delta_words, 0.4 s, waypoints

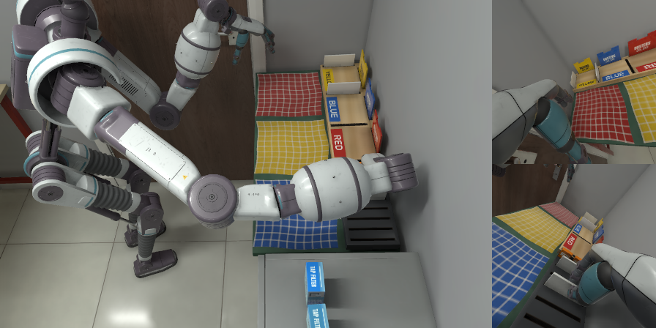R 283 1038 716, 0 100 -1, 4 1 100, 0, tips 22 47 153, 30 67 155, 6 68 155. L -46 923 1239, 0 100 0, -91 0 -41, 119, tips 21 14 152, 30 -130 154, 6 -130 154. Base. Camera 1125, -6 78 62, 100 8 0

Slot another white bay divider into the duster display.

R up 11 tipaway 1t502514495i499490496m500495497
